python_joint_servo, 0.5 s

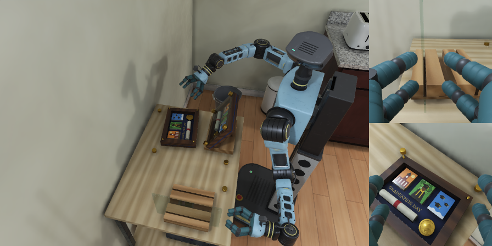R joints 91 30 -89 92 90 -37 91, 578 63 229, 40 72 -57, 87 -49 0, 100, tips 19 -58 131, 19 58 131, -19 58 131, -19 -58 131. L joints -19 -7 108 103 -70 92 -167, 103 568 116, 98 22 -2, 22 -98 2, 27, tips 19 22 131, 19 -22 131, -19 -22 131, -19 21 131. Torso joints 633. Base. Camera 54 982 1089, 35 -59 -73, -87 -50 -2
right.servo_j([1.586, 0.530, -1.546, 1.608, 1.565, -0.640, 1.595])
right.gripper.move(0.100)
right.move_thumb(0.019, -0.058, 0.131)
right.move_index(0.019, 0.058, 0.131)
right.move_middle(-0.019, 0.058, 0.131)
right.move_ring(-0.019, -0.058, 0.131)
left.servo_j([-0.329, -0.127, 1.883, 1.806, -1.219, 1.605, -2.917])
left.gripper.move(0.027)
left.move_thumb(0.019, 0.022, 0.131)
left.move_index(0.019, -0.022, 0.131)
left.move_middle(-0.019, -0.022, 0.131)
left.move_ring(-0.019, 0.021, 0.131)
torso.move(0.633)
base.move(0.000, 0.000, 0.000)

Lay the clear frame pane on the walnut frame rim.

right.servo_j([1.586, 0.531, -1.546, 1.610, 1.564, -0.639, 1.596])
right.gripper.move(0.099)
left.servo_j([-0.294, -0.123, 1.877, 1.770, -1.240, 1.564, -2.949])
left.gripper.move(0.028)
left.move_ring(-0.019, 0.022, 0.131)
